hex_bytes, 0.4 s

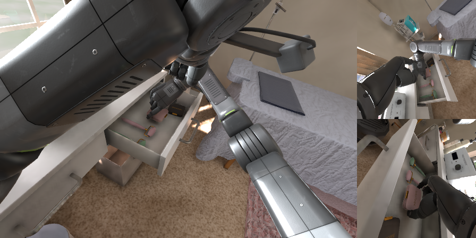R -6 407 450, -31 92 24, -63 -1 -78, 47, tips 14 4 124, 15 88 126, 6 45 63, -10 42 56, -22 42 51. L 39 181 277, -10 98 16, -20 14 -97, 0, tips 33 -78 95, 28 -106 124, 6 -40 64, -10 -37 59, -22 -37 55. Head -24 18. Camera 447, 13 68 72, 98 -19 0

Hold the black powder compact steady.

7BF6CF7519097FBA7FAC28008008008008008008008008008008008008008008007FC7FE803800800800FFF800800800800800800800800800800800800800800800800800
